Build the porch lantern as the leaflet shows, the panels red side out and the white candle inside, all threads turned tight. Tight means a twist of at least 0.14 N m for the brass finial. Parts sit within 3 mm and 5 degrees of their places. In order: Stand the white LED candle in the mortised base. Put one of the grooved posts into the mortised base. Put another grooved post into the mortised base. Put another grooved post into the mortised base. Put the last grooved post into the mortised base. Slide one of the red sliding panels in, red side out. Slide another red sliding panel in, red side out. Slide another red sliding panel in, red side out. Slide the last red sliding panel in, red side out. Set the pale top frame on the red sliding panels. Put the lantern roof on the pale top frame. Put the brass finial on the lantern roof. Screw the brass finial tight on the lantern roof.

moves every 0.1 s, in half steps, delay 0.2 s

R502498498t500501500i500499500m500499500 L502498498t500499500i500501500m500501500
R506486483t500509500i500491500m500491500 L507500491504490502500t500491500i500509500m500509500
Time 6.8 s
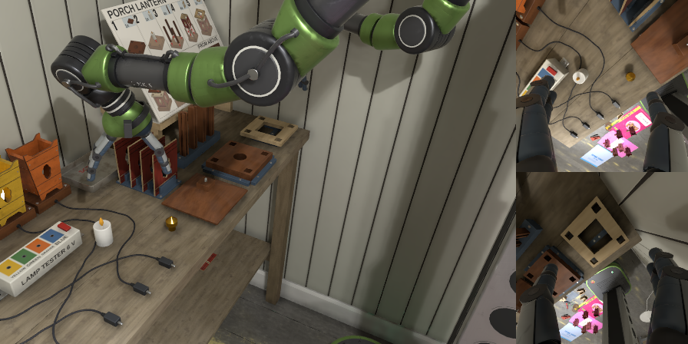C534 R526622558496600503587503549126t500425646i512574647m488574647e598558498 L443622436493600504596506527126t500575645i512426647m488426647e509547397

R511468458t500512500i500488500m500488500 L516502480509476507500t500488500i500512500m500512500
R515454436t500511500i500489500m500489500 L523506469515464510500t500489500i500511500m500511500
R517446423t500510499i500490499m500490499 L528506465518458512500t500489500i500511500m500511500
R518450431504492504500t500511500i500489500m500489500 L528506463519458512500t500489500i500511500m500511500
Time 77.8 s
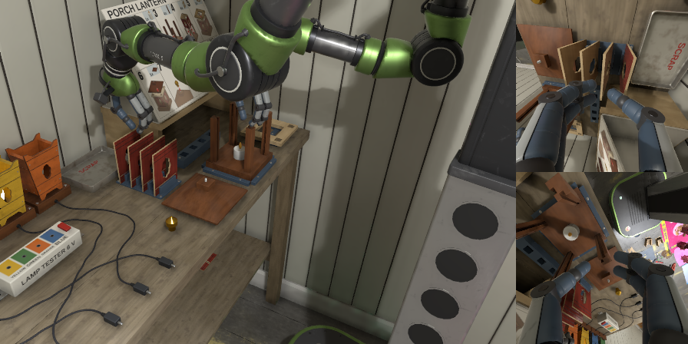C534 R503615499499599486561490422033t500475645i512525647m488524646e599566475 L431623488523597507412517545015t500517645i512484646m488485647e497552418

R531448609500538518500 L485502508
R531450609500538518500
R531450609502538518500 L502498498
R531452611502538518500
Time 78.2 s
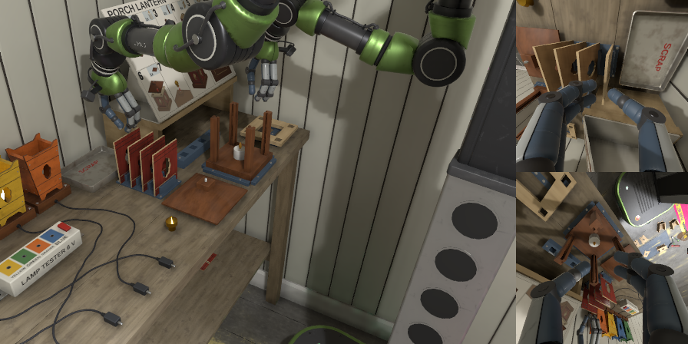C534 R508606518486598487544495410033t500475645i512525647m488524646e601566474 L426625491523597504413519545016t500517645i512484646m488485647e491546424

R529452611502538518500
R527454608502536516500
R526456600502534514500
R522462584501528512500
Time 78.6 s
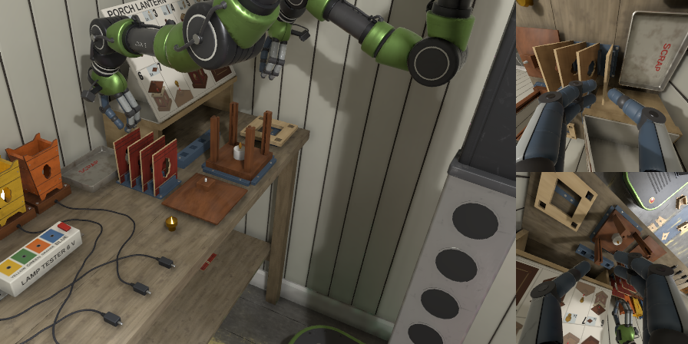C534 R513598537473596492523498403033t500475645i512525647m488524646e599566474 L426625491523597504412518545016t500517645i512484646m488485647e491546424

R520470566501522510500
R513480541501514508500
hold
hold
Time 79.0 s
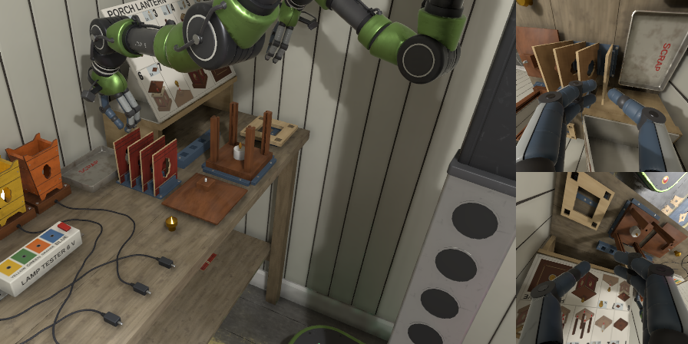C534 R516592550466594496509499400033t500475645i512525647m488524646e595567476 L426625491522597504412518545016t500517645i512484646m488485647e491546424

hold
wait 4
R500498496
hold
hold
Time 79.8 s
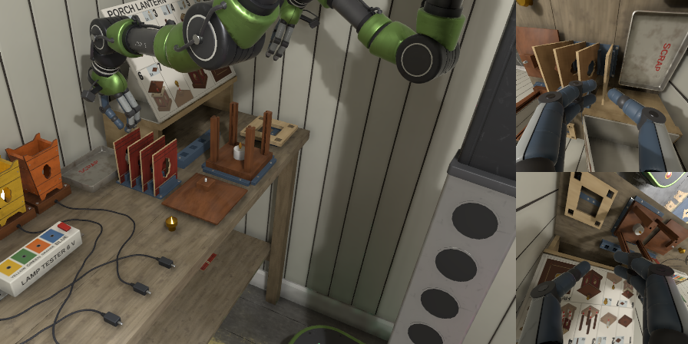C534 R516592551465594497508500400033t500475645i512525647m488524646e595567476 L426625491522597504412518545016t500517645i512484646m488485647e491546424

hold
hold
L504516498500500498500
L504534498
L504544498
